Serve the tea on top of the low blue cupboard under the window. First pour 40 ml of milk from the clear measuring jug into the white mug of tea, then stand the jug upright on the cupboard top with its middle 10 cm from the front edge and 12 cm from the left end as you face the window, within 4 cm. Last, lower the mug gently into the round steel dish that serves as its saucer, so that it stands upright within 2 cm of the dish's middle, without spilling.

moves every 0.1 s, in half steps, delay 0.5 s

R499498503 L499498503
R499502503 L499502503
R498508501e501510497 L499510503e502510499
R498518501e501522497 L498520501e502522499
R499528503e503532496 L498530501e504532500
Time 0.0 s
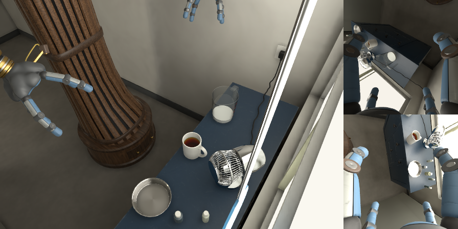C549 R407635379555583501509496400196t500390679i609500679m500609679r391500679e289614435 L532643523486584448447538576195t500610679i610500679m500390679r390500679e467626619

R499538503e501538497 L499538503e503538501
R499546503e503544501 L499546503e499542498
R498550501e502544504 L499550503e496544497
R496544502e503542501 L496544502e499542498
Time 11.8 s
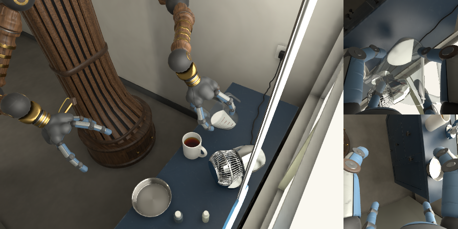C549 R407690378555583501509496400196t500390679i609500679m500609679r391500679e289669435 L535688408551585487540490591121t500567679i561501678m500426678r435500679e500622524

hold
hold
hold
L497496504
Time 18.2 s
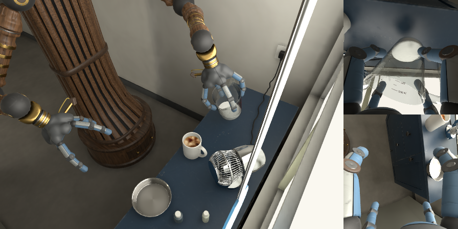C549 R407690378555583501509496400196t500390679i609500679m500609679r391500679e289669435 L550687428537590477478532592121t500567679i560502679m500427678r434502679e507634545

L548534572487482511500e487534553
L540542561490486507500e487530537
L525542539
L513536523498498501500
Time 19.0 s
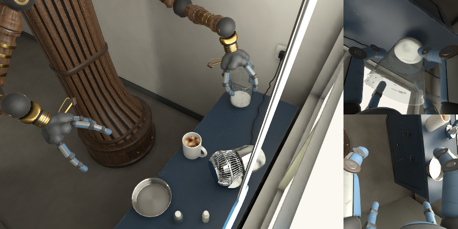C549 R407690378555583501509496400196t500390679i609500679m500609679r391500679e289669435 L572698458530589465444546569121t500567679i560502679m500427678r434502679e506651575

hold
hold
hold
hold
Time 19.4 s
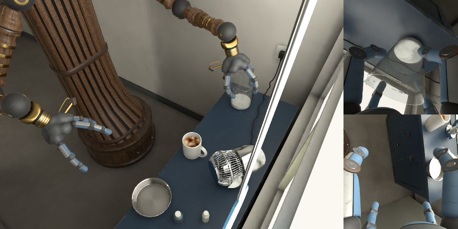C549 R407690378555583501509496400196t500390679i609500679m500609679r391500679e289669435 L573704459530589464444546569121t500567679i560502679m500427678r434502679e504654576

L498498501
hold
hold
hold
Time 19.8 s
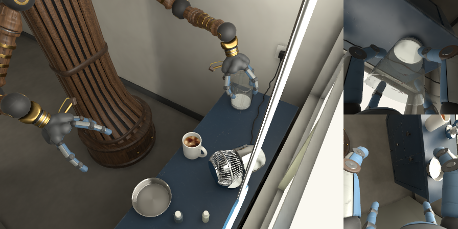C549 R407690378555583501509496400196t500390679i609500679m500609679r391500679e289669435 L573704459530589465444546569121t500567679i560502679m500427678r434502679e504654576

L498488501
L496476500
L489458490503504496500
L481450478506508495500
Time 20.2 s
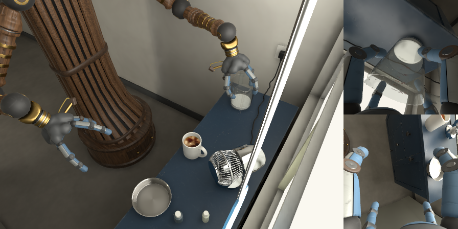C549 R407690378555583501509496400196t500390679i609500679m500609679r391500679e289669435 L573704459530589465444546569121t500567679i560502679m500427678r434502679e504654576

L473452466514516491500e522460467
L469460459518522487500e522454458
L466470456520524486500e517458452
L466478456520524486500e513462447
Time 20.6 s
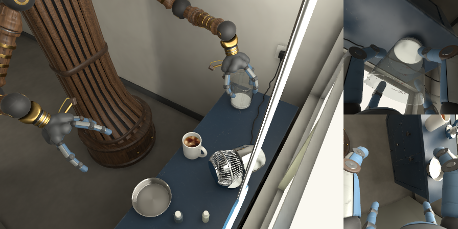C549 R407690378555583501509496400196t500390679i609500679m500609679r391500679e289669435 L573701458530589465444546569121t500567679i560502679m500427678r434502679e504653576

L466480456520524486500e509462445
L463482456520524486500i480502495m499516499e505462442
L461486452520526486500
L461490450522526485500
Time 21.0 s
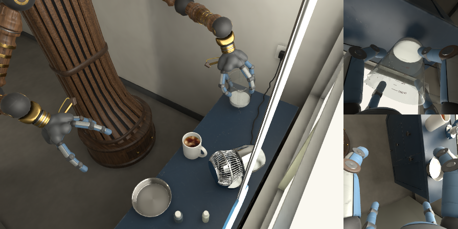C549 R407690378555583501509496400196t500390679i609500679m500609679r391500679e289669435 L567692450533590470458542581121t500567679i560502679m500427678r434502679e508646570

L458490449522524485500
L460492448520524486500
L461492452519526484500
L462494454519526484500e485468436
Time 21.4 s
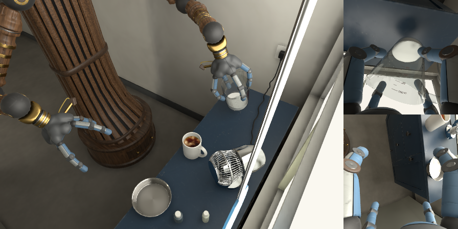C549 R407690378555583501509496400196t500390679i609500679m500609679r391500679e289669435 L559689440538590478479532592121t500567679i560502679m500427678r434502679e510638559

L465494455520524486500
L467496454520524486500
L467498454522526485500
L467498454521526483500
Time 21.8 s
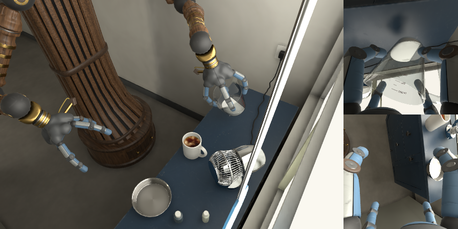C549 R407690378555583501509496400196t500390679i609500679m500609679r391500679e289669435 L551688428544588485500517599121t500567679i560502679m500427678r434502679e508631545

L467498454519524484500
L469504455518522487500
L472506456516520488500
L476506458513516489500
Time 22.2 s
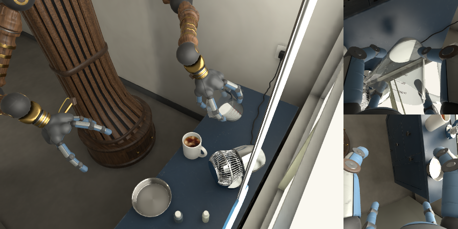C549 R407690378555583501509496400196t500390679i609500679m500609679r391500679e289669435 L543687418552585489521500598121t500567679i560502679m500427678r434502679e504625532

L480506467506510495500
L488506479503506496500
L495502494
hold
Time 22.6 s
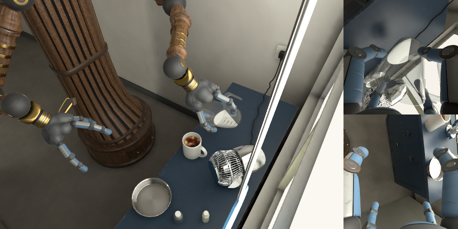C549 R407690378555583501509496400196t500390679i609500679m500609679r391500679e289669435 L537688407559580492537482591121t500567679i560502679m500427678r434502679e496621519

L499496503
hold
hold
hold
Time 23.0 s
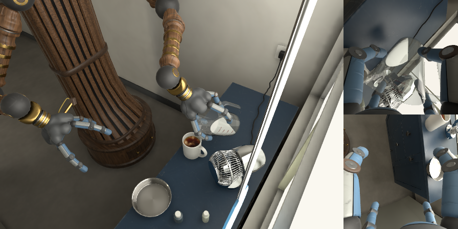C549 R407690378555583501509496400196t500390679i609500679m500609679r391500679e289669435 L533690400562578492542476587121t500567679i560502679m500427678r434502679e489620510

hold
hold
hold
hold
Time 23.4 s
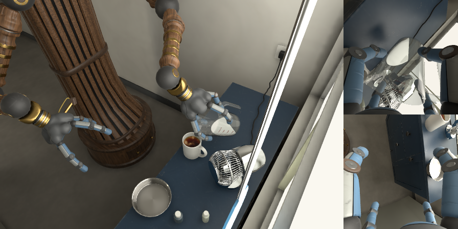C549 R407690378555583501509496400196t500390679i609500679m500609679r391500679e289669435 L533690400562578491542476587121t500567679i560502679m500427678r434502679e488620510

hold
hold
hold
L497494504501500497500
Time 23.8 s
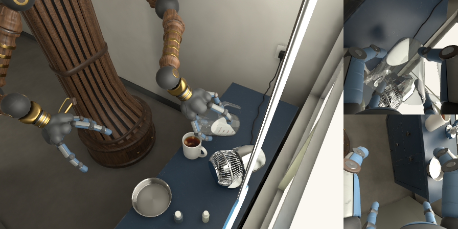C549 R407690378555583501509496400196t500390679i609500679m500609679r391500679e289669435 L533690400562578491542476587121t500567679i560502679m500427678r434502679e488620510

L497494504502500495500e491492486
L496494502503500492500
L494492501502500490500
L491494500504500489500
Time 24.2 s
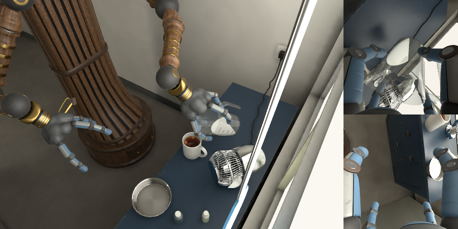C549 R407690378555583501509496400196t500390679i609500679m500609679r391500679e289669435 L533690400562578491542476587121t500567679i560502679m500427678r434502679e488620510

L491498500506498488500
L488500499507498486500
L487500500507500486500
L489498501507500486500
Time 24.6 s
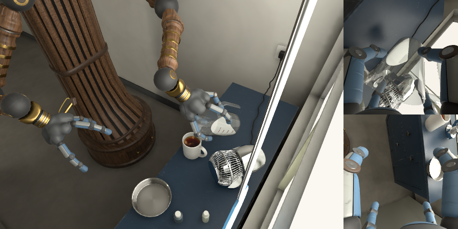C549 R407690378555583501509496400196t500390679i609500679m500609679r391500679e289669434 L533690400565576492542473587121t500567679i560502679m500427678r434502679e488619509

L491498500505500487500
L491496500505500487500
L491492500506500488500
L492490502506500488500t500484497i480503495m500516499r522503496
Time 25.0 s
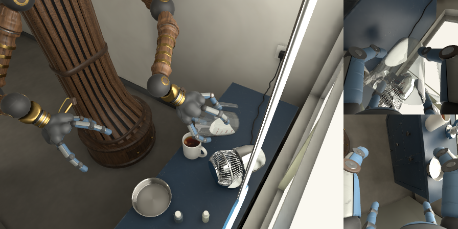C549 R407690378555583501509496400196t500390679i609500679m500609679r391500679e289669434 L531690399572570496538466586121t500567679i560502679m500427678r434502679e483620505

L494490501504500489500
L494492501503500492500
L495492503503500492500
L496492502
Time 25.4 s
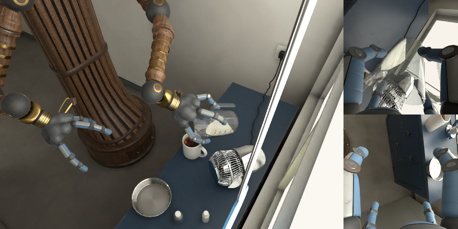C549 R407690378555583501509496400196t500390679i609500679m500609679r391500679e289669434 L530690398578563499535459584121t500567679i560502679m500427678r434502679e479620502

L497494504503500496500
L497494504503500496500
hold
L500498504498500501500
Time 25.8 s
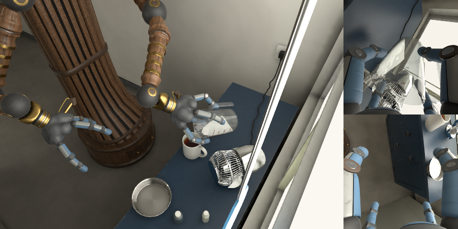C549 R407690378555583501509496400196t500390679i609500679m500609679r391500679e289669434 L528689398582557500532454583121t500567679i560502679m500427678r434502679e475621499

L503500505496500506500
L506504508493500512500
L510506511491500518500
L514502511489500523500
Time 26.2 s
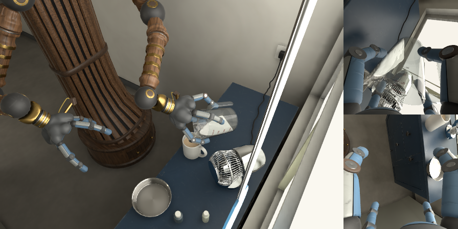C549 R407690378555583501509496400196t500390679i609500679m500609679r391500679e289669434 L528688398584555501530452582121t500567679i560502679m500427678r434502679e473621498

L519494511488500526500
L519490511489500523500
L514492511490502520500e530490521
L506496508492502515500
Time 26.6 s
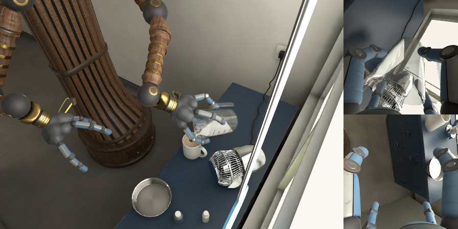C549 R407690378555583501509496400196t500390679i609500679m500609679r391500679e289669434 L529690398579561499533457584121t500567679i560502679m500427678r434502679e476621500

L503496505495500509500
hold
hold
L499496503i480502496m498515499r522504496
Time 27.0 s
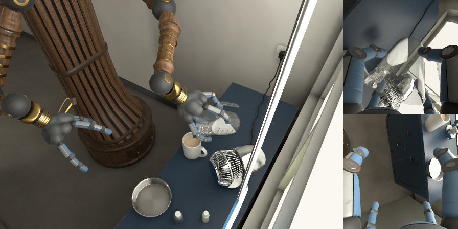C549 R407690378555583501509496400196t500390679i609500679m500609679r391500679e289669434 L532690400567574494540471587121t500567679i560502679m500427678r434502679e485620507

hold
hold
hold
hold
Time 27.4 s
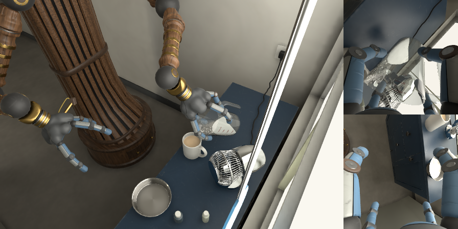C549 R407690378555583501509496400196t500390679i609500679m500609679r391500679e289669435 L533690400562578492542476587121t500567679i560502679m500427678r434502679e489619510

L498496505
hold
hold
hold
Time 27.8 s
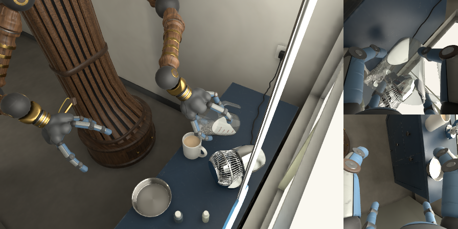C549 R407690378555583501509496400196t500390679i609500679m500609679r391500679e289669435 L533690400562578492542476587121t500567679i560502679m500427678r434502679e489619510

hold
hold
hold
hold
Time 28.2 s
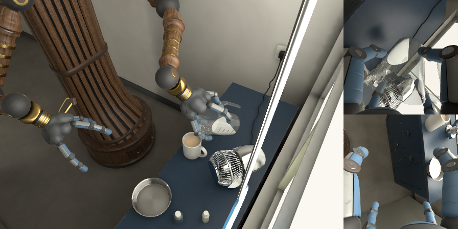C549 R407690378555583501509496400196t500390679i609500679m500609679r391500679e289669435 L533690400562578492542476587121t500567679i560502679m500427678r434502679e489619510

hold
hold
hold
hold
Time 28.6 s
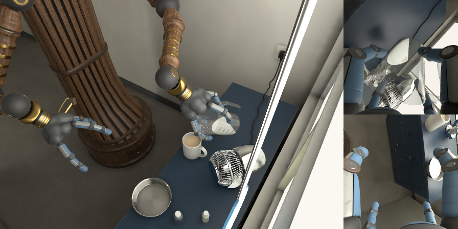C549 R407690378555583501509496400196t500390679i609500679m500609679r391500679e289669435 L533690400562578492542476587121t500567679i560502679m500427678r434502679e489619510

hold
hold
L501494506496498502500
L502494508493494503500
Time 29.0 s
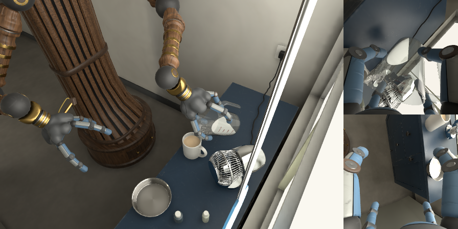C549 R407690378555583501509496400196t500390679i609500679m500609679r391500679e289669435 L533690400562578492542476587121t500567679i560502679m500427678r434502679e489619510

L504492513492488506500
L504490518488484508500
L507488523483482510500
L511490528482480513500t500483497m500515499r522503496
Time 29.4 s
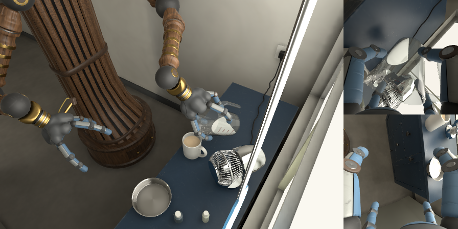C549 R407690378555583501509496400196t500390679i609500679m500609679r391500679e289669435 L533690400562578491542476588121t500567679i560502679m500427678r434502679e489619510

L515490531480476514500
L514490533480476514500
L516490534480476514500
L520492537478476515500
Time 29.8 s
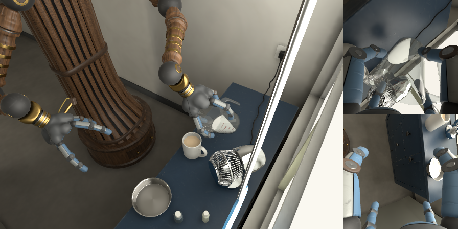C549 R407690378555583501509496400196t500390679i609500679m500609679r391500679e289669435 L534689403559581491534486593121t500567679i560502679m500427678r434502679e491620513

L522494541478476515500
L523492544480476514500e522518545
L527494547480476514500e521518548
L530496550480476514500e518524551
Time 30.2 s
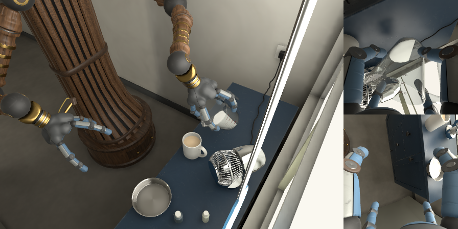C549 R407690378555583501509496400196t500390679i609500679m500609679r391500679e289669435 L537687409551585488518503598121t500567679i560502679m500427678r434502679e497623521

L533500555480476514500e515528555
L537500558480476514500e513530560
L542500564480476514500e511534564
L547504571480476514500e508536567
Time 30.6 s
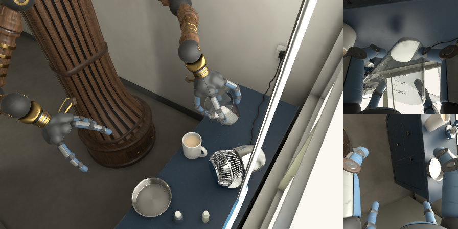C549 R407690378555583501509496400196t500390679i609500679m500609679r391500679e289669435 L542687417544588483498520598121t500567679i560502679m500427678r434502679e503628532

L552508577480476514500e503536572
L556510580480476514500e499538572
L557518581480476514500e493538570
L553526579481478511500e489538565
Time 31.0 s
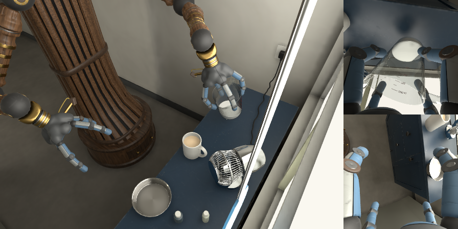C549 R407690378555583501509496400196t500390679i609500679m500609679r391500679e289669435 L550687429537590477477534591121t500567679i560502679m500427678r434502679e507635546

L546536569485484510500
L537544553490488507500
L524542535
L511534519
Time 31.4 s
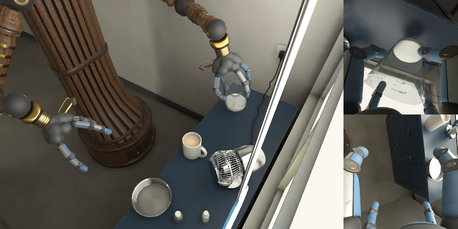C549 R407690378555583501509496400196t500390679i609500679m500609679r391500679e289669435 L562690445532589469456543579121t500567679i560502679m500427678r434502679e508643563

L503524510
L500516504
hold
Lt500484497i480503495
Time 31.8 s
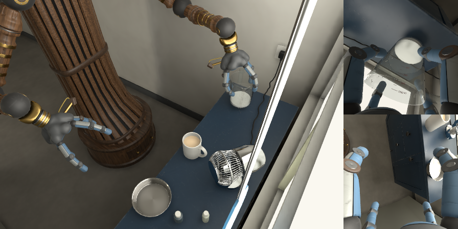C549 R407690379555583501509496400196t500390679i609500679m500609679r391500679e289669435 L572699457530588464444547568121t500567679i560502679m500427678r434502679e506652575

L499500503
hold
L499500503498500501500t500487498i485502497m500511500r517503498
Lt500496499i495501499m500504500r506501499
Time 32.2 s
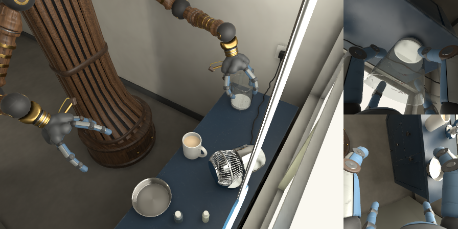C549 R407690378555583501509496400196t500390679i609500679m500609679r391500679e289669435 L573704459530588464444547569121t500567679i560502679m500427678r434502679e504654576

Lt500501500i501500500m500499500r499500500
Lt500501500i501500500m500499500r499500500
Lt500502500i502500500m500499500r499500500
Lt500503500i502500500m500499500r498500500
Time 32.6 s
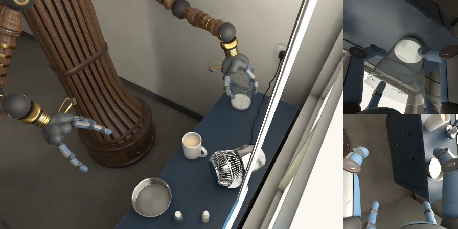C549 R407690378555583501509496400196t500390679i609500679m500609679r391500679e289669435 L573704459530588464444547569121t500567679i560502678m500427678r434502679e504654576

Lt500506500i507500500m500495500r494500500
Lt500508500i515499500m500491500r489499500
Lm500490500r491499500
Lm500492500r495499500
